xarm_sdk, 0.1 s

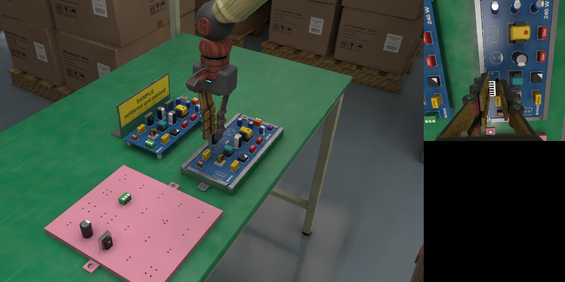R 712 60 77, -1 0 -100, -98 -18 1, 16. Camera 169 678 659, 53 -60 -60, -74 -67 1
arm.set_servo_cartesian([712.1, 59.7, 77.4, 179.7, 0.1, -79.8])
arm.set_gripper_position(100)

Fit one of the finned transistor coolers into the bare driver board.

arm.set_servo_cartesian([711.4, 59.7, 71.4, 179.9, 0.1, -79.8])
arm.set_gripper_position(76)
